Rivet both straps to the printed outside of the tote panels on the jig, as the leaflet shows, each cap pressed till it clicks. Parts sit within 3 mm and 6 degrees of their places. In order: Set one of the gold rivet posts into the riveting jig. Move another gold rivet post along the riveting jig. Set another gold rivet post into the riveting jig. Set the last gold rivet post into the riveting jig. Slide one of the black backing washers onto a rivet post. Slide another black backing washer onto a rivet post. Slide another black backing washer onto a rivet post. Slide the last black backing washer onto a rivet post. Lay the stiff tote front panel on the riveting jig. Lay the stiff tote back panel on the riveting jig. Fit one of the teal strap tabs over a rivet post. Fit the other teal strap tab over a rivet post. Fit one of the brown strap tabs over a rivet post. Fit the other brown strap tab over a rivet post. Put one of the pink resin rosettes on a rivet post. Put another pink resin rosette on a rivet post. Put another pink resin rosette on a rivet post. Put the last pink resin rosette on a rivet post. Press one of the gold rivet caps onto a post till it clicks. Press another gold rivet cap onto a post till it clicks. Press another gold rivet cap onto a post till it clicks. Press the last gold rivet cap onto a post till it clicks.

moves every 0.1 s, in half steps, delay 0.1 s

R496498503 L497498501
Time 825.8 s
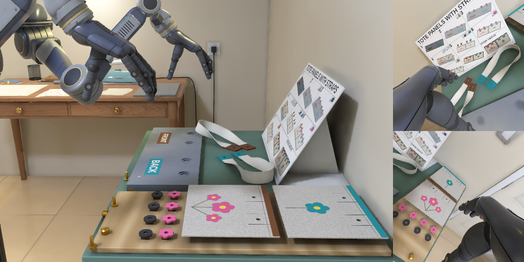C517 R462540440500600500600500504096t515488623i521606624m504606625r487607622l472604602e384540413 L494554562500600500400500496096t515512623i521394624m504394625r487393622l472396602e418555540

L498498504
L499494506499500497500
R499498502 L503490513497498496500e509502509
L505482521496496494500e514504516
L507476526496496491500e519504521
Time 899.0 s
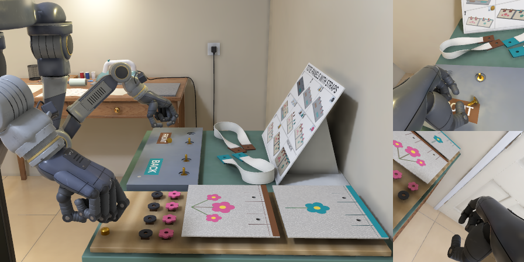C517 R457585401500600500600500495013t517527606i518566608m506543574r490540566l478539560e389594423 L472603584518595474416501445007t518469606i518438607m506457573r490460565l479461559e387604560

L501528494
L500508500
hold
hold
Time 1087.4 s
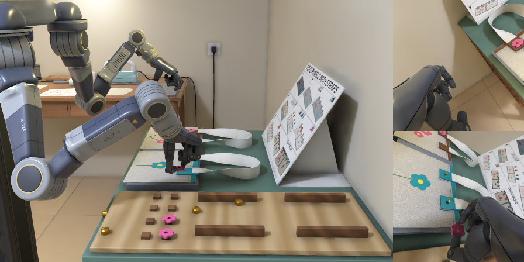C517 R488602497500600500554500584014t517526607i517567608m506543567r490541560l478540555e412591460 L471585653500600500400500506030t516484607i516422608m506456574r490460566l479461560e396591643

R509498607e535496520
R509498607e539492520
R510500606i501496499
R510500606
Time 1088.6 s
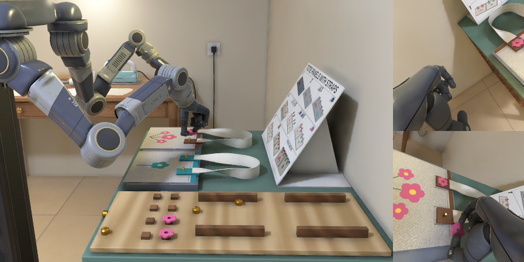C517 R495602570500600500554500584015t517526607i518567608m506544564r490543557l478542552e442581485 L471585653500600500400500506030t516484607i516422608m506456574r490460566l479461560e396591643

R504518542
R501514516
R499504502t500503498i501495498m500501499r500500499
Rt499502499i500496499m500500501r501500500
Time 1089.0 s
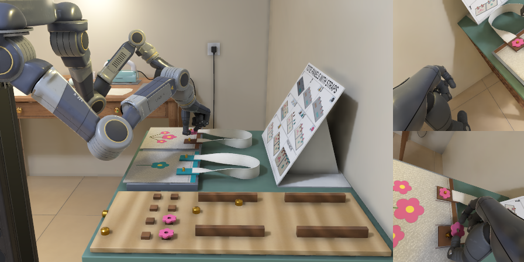C517 R496605579500600500554500584015t517526607i518567608m506544564r489543557l478542552e445579493 L471585653500600500400500506030t516484607i516422608m506456574r490460566l479461560e396591643

Rt499501499i500497499m500500502r500499502l501499502
R496500498m500499503r500499503
R489504495500496500500m500499503l500499502
R480510490500494500500
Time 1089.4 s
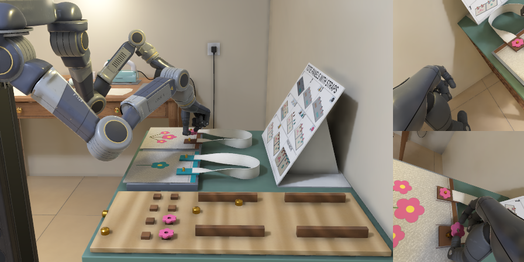C517 R496606579501600500554499584015t517526607i517567608m506544566r490542559l479541553e445579493 L471585653500600500400500506030t516484607i516422608m506456574r490460566l479461560e396591643

R484512492500496500500
R493512496
R498512499
R498510499
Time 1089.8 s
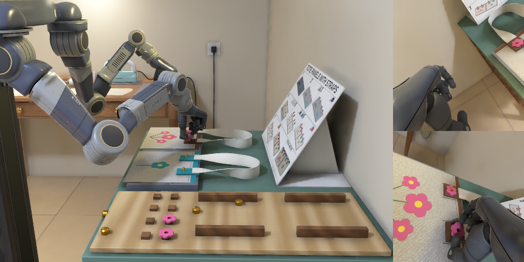C517 R493609577500600500551500586015t517526607i517567608m506544567r490542559l478540554e443582491 L471585653501600500400501506030t516484607i516422608m506456574r490460566l479461560e396591643

R498510499
R499510497t500501499r500500501l501500501
Rt500501500i500499500r500500501l500500501
Rt500499500i500501500r500500499l500500499
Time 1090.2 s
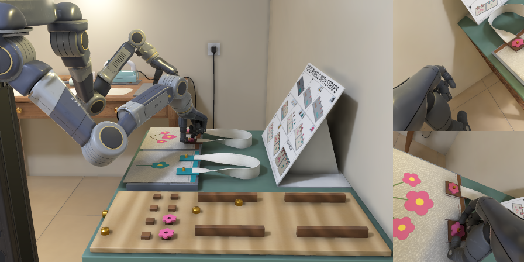C517 R493611577500600500551500586015t517526607i517567608m506544567r490542560l478540554e442583491 L471585653500600500400500506030t516484607i516422608m506456574r490460566l479461560e396591643

R498498499t500497500i500502500r500500499l500500499
Rt499496500i499504500
Ri499505500m500500502r500500502l500500502
Rm500500504r500500503l501499504
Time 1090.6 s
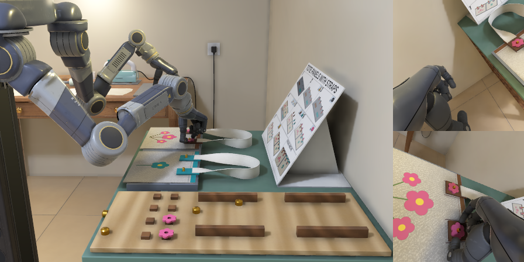C517 R493611577500600500551500586019t516522607i517570609m506544568r490541559l478540554e442583491 L471585653500600500400500506030t516484607i516422608m506456574r490460566l479461560e396591643

Ri500502499m500500505r500500503
Ri500500499m500500504l501499503
Rt501500500r500500502l500500502
Rr500500502l500500502
Rm500500501
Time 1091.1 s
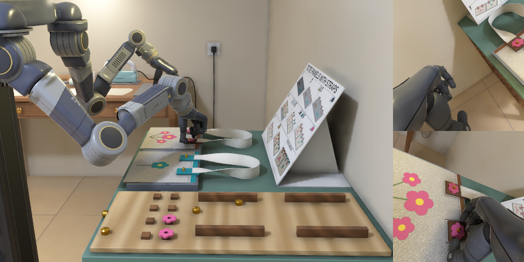C517 R493611577500600500551500586021t516522607i517572608m506543573r490541564l479539559e442583491 L471585653500600500400500506030t516484607i516422608m506456574r490460566l479461560e396591643

Rr500499501
R497494496r500499501
R496476489
R497458474t500501500i500499500r500500501
R495462439r500500501
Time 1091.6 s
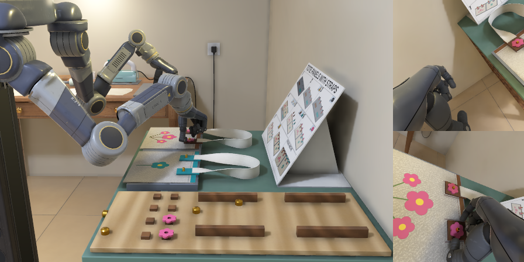C517 R493610577500600500551500586021t517522607i517572608m506543574r490540565l479539560e442582491 L471585653500600500400500506030t516484607i516422608m506456574r490460566l479461560e396591643

R491476406e477512444
R489488392
R487496391
R489498392499502502500
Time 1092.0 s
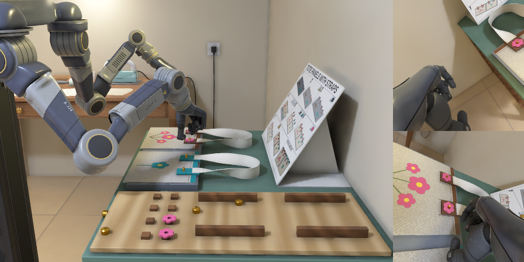C517 R492603559501600500552499586020t517522607i517571608m506543574r490540566l479539560e437585480 L471585653501600500400501506030t516484607i516422608m506456574r490460566l479461560e396591643

R490500390
R490500390
R490500390e455512460
R488500389e456508462
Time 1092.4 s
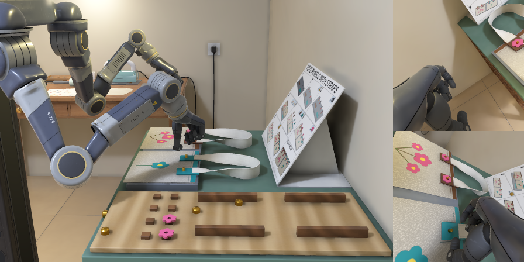C517 R490603535501600500552499585020t517522607i517571608m506543574r490540566l479539560e425590470 L471585653501600500400501506030t516484607i516422608m506456574r490460566l479461560e396591643

R488500389e459506471
R490500390500502500500e463504475
R490500390e468500475
R489500392e475496474
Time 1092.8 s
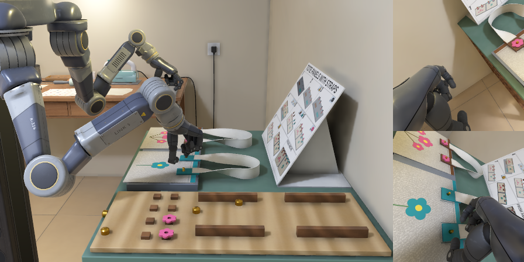C517 R488603510501600501553499585020t517522607i517571608m506543574r490540566l479539560e415592463 L471585653501600500400501506030t516484607i516422608m506456574r490460566l479461560e396591643

R490500390
R490500390
R491498393
R491498393
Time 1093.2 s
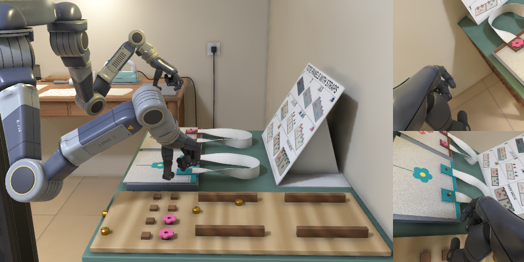C517 R486603486501600501553499585020t517522607i517571608m506543574r490540566l479539560e410591458 L471585653501600500400501506030t516484607i516422608m506456574r490460566l479461560e396591643

R489500392499502502500
R489502392
R490506399e493476465
R493516425e492482476
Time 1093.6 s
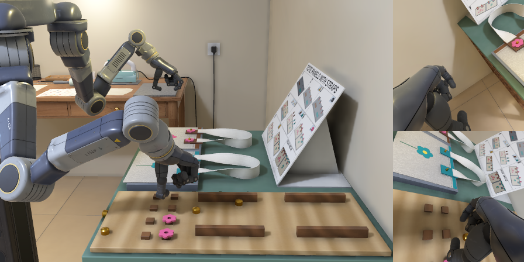C517 R485603461500600501554499584020t517522607i517571608m506543574r490540566l479539560e408587451 L471585653501600500400501506030t516484607i516422608m506456574r490460566l479461560e396591643

R495522455498500499500e494494490
R496514480
R497504496
hold
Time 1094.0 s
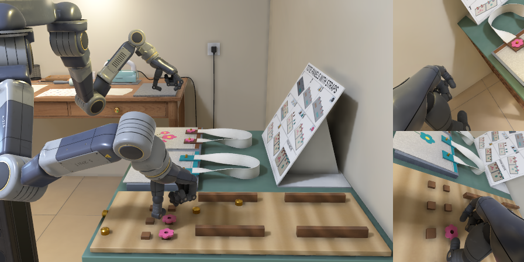C517 R484607450500600500554499584020t517522607i517571608m506543574r490540566l479539560e406585448 L471585653500600500400500506030t516484607i516422608m506456574r490460566l479461560e396591643

hold
hold
hold
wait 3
R498512504
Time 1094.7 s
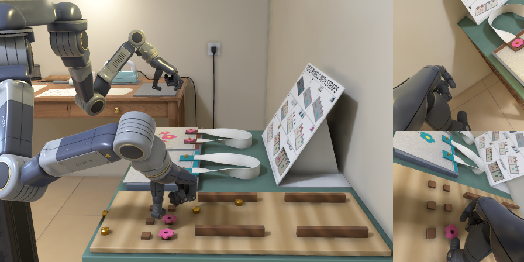C517 R484607450500600500554500584020t517522607i517571608m506543574r490540566l479539560e406585448 L471585653501600500400500506030t516484607i516422608m506456574r490460566l479461560e396591643

R498522504
R497524501
R497520501
R497512501
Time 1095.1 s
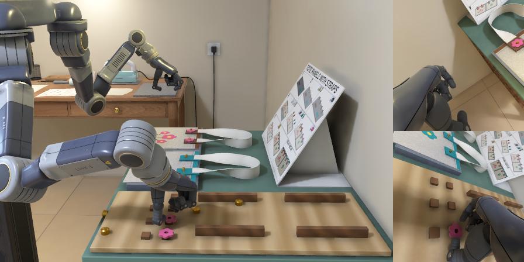C517 R484611450500600500554500584020t517522607i517571608m506543574r490540566l479539560e406587449 L471585653500600500400500506030t516484607i516422608m506456574r490460566l479461560e396591643

R498504499
R498500499
Rt500504500i500496500
Ri500495500
Ri500495500
